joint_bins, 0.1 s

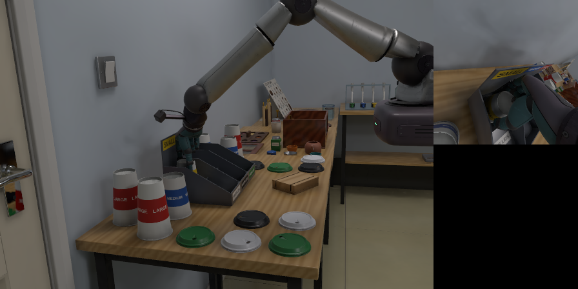R joints -22 63 -5 68 -45 46 101, 694 109 105, 0 -1 -100, 65 -76 1, 47, tips 15 4 125, 15 89 126, 6 43 72, -10 41 64, -22 39 58. Torso joints 762. Base. Camera 229 1168 427, 31 -92 -22, -95 -31 -5

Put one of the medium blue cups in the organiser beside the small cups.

128 128 128 128 128 128 128 143 128 128 128 128 128 128 128 128 129 128 127 129 128 128 128 128 128 128 128
